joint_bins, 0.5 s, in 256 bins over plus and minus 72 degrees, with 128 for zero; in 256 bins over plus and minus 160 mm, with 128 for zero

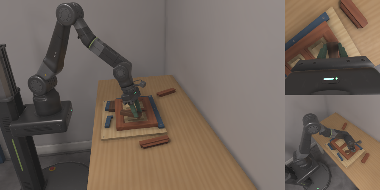R joints 21 39 87 -5 35 12, 563 -271 88, 27 -15 -95, -49 -87 0, 36. Torso joints 469. Base. Camera 465 -1267 655, 11 90 -43, 99 -14 -3

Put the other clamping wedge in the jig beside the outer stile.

133 122 146 98 130 217 51 128 128 128 128
